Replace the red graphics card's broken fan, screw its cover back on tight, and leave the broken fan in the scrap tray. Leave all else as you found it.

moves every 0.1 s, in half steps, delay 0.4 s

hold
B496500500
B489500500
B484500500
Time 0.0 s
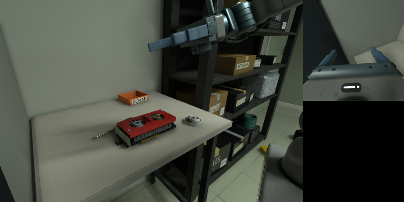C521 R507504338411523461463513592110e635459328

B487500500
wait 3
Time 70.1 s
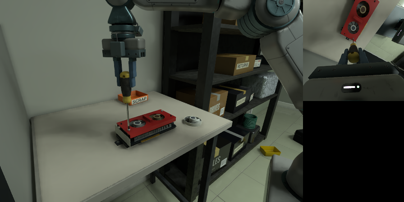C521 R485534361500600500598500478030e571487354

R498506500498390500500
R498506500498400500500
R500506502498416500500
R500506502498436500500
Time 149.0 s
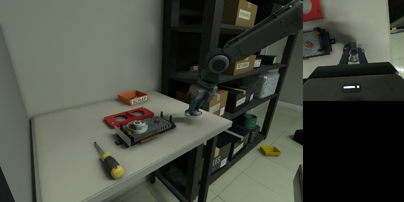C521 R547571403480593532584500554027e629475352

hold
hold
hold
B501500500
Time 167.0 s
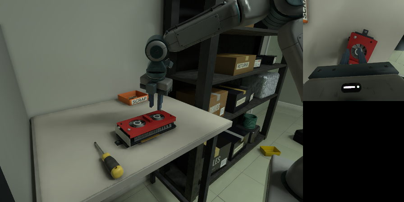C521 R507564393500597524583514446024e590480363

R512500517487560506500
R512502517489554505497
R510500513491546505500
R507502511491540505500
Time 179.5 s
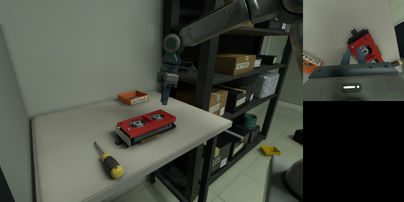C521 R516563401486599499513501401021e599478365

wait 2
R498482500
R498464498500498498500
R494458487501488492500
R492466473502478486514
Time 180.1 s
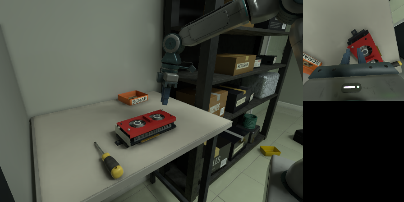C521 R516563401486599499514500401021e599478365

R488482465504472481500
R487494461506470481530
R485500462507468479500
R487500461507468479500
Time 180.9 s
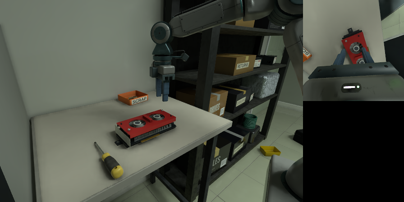C521 R513555392502600501537500407051e593479364

R485504464514468482500
R484504466514468484500
R484504466516468486500
R484506466516468486500
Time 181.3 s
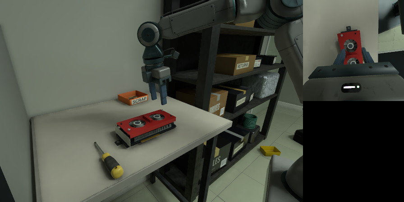C521 R510555384514598511558500418051e586482362

R484508466516468486500
R482508466517468488500
R482506466519468490500
R479508464519468492500
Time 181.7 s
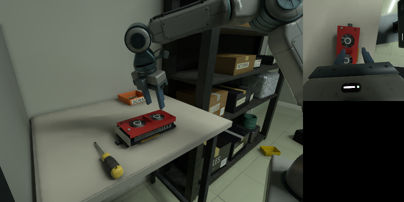C521 R506556376522594525575501434051e580484359

R479510464519468492500
R480512466519468492500
R478512467521468493500
R477512465522468495500
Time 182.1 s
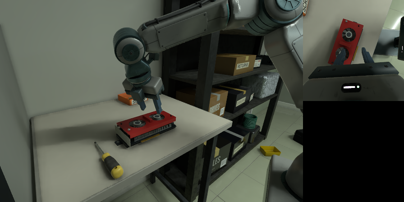C521 R503557369522588542588500453051e575485354

R477514465522468497500e483508480
R477514465520468497500
R475516465520468499500
R475514463520466499500
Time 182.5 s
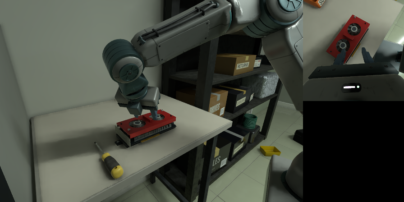C521 R498560362515579559597500475051e570487349

R475516463522466501500
R475518463523468503500
R475520461521468503500
R473518461521468505500
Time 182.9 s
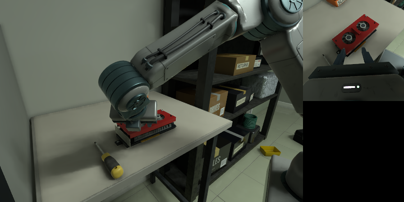C521 R493563354501569572600500498051e567488344

R473518461519468508500
R475520459519468508500
R475520461519468508500
R475520461519470508500
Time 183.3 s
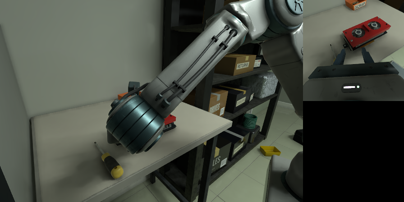C521 R488567346482556581598500522051e564490339

R477516463515472508500
R482514468513476508500e485514490
R487510479509482507500
R492508487507490505500
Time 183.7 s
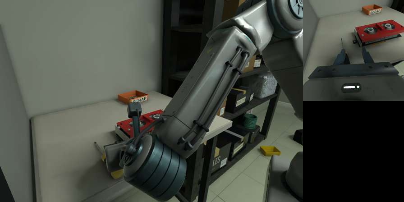C521 R483571338461543581590500543051e561492333

R495502493
R499502496500498500500
hold
hold
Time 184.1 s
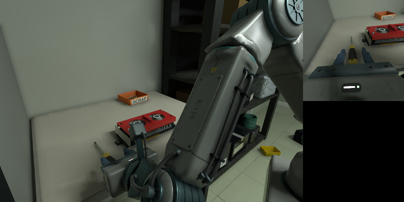C521 R479574331445533577581500558051e557495331

hold
hold
hold
hold
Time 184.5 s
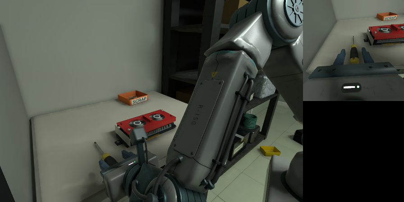C521 R478574330443531576580500560051e557495330

hold
R498504502504500503500
R497510504509500507497
R493520507515500510500
R493524509520500514500
R493526509520500516500
R495522509518500514500
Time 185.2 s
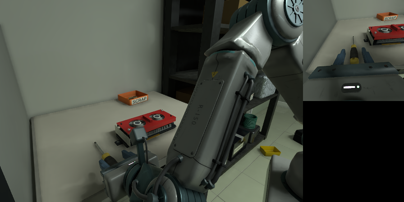C521 R478574330443530576580500560051e557496330

R497516506513500510500
R499512504509500507497
hold
hold
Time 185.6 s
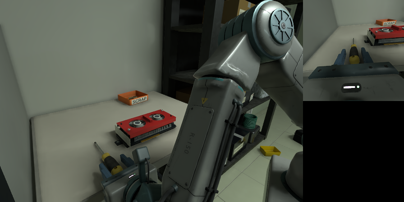C521 R477579332441515579580500560048e550503326

R500498500
hold
hold
hold
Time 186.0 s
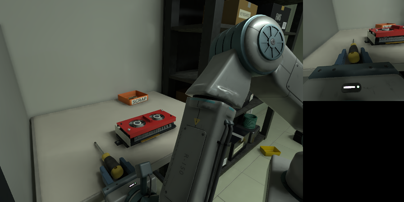C521 R476582333440506580580500560045e547507324

R500500500500500500493
hold
R502500502
hold
R500500502500500500462
R500500500
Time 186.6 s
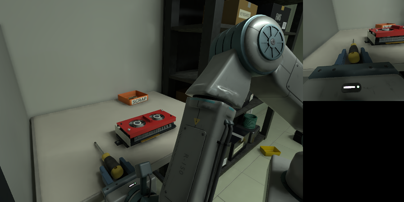C521 R476582333440506580580500560038e547507324

hold
hold
hold
hold
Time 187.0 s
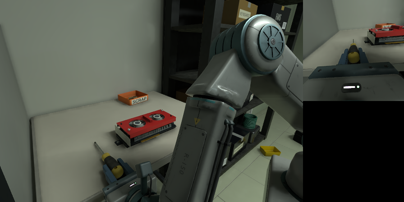C521 R476582333440506580580500560031e547507324

R500482500
R500460500500500498500
R503432506493500495500
R504416514487498490500
R507414521478498485500e578420542
R507420525473498481500
R507426525471496477500
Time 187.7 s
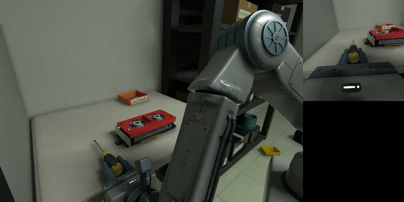C521 R476578333440507580580500560031e549505324

R509428523471494477500
R509432523471494477500
R509436523471492476500
R509440521473490475500
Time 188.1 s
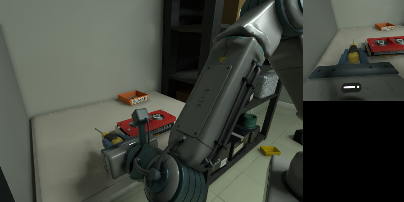C521 R477562337441525577579500561031e564489332

R508444519473486477500
R508452517475484477500
R508456519477484475500
R508460517477482475500
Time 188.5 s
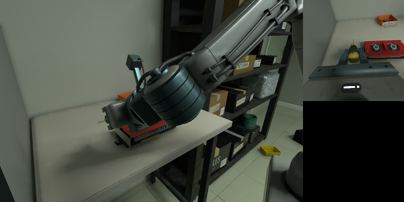C521 R479548341444551565576500565031e582478337

R508466517477478475500
R510470517481476476500
R510476515483476476500
R510480515483476474500
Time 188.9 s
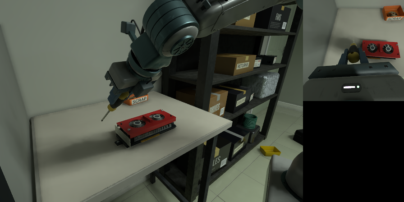C521 R481538345448569550570500572031e593474340

R510482515485474474500
R510486515487474473500
R510490515489474475500
R510494517489472475500
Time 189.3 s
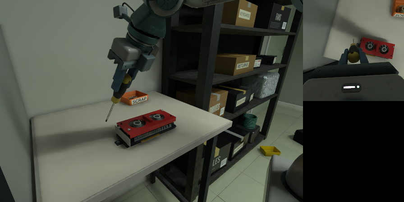C521 R483531348457586529556500583031e594474345

R512494517491472475500
R512496517492472473500
R510500515493474475500
R510502515495476476500
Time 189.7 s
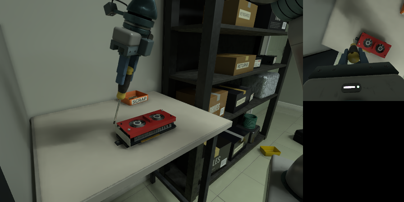C521 R485528351469594515542499591031e589478353

R510502513495480480500
R507500507498484486500
R503500506499490492500
R502498504499496496500
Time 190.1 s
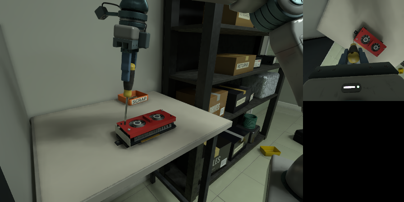C521 R487527355488599503520500598031e581483360

hold
hold
hold
hold
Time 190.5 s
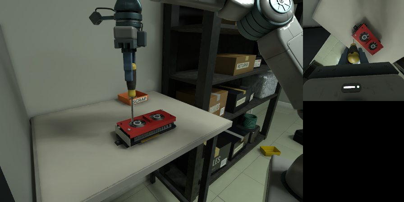C521 R488528357499600500508500600031e575487362

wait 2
R491508509
R482516516
R476518521
R480514517
R489508511
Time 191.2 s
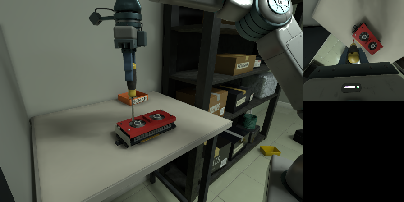C521 R489528357500600500508500600031e575488362

hold
hold
hold
hold
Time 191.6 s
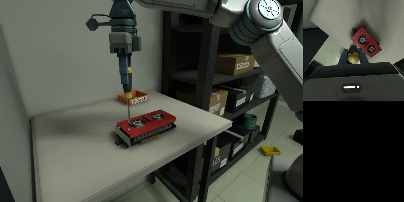C521 R484531361500600500508500600031e571491363

hold
R500498498
R502502498
R502506498
R504508499
R502508500
R504510499
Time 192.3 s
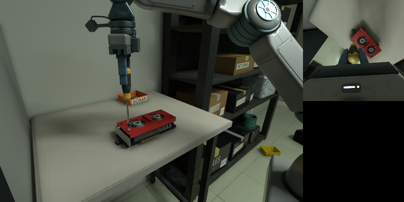C521 R484531361499600500508500600031e570492364

R504510499e501504510
R504508499e501504510
R500498500e496500497
hold
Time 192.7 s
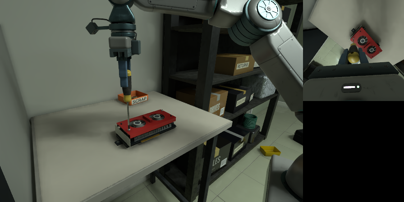C521 R484533361499600500508500600031e571491364

hold
hold
hold
hold
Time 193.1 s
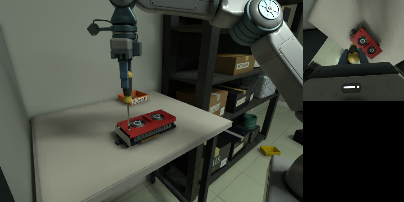C521 R485534361499600500508500600031e572491365

R500502500
R500506500500502498500
R498506500500516498500
R498508500500532498500
R498508500498552498500
R500508500500570500500
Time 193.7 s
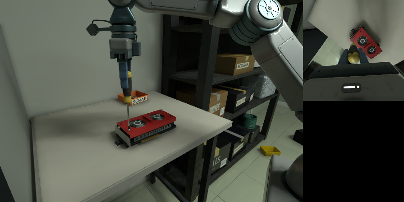C521 R484534361499600501508500600031e572491364

R500508500500590500500
R500508500500604500500
R498508500500610498500
R498508500500612498500
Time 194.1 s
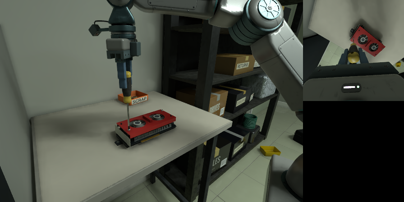C521 R484534361500600500529500596031e571491363

R498508500500612500500
R500508500500610500500
R498508498500610500500
R498508500500612500500
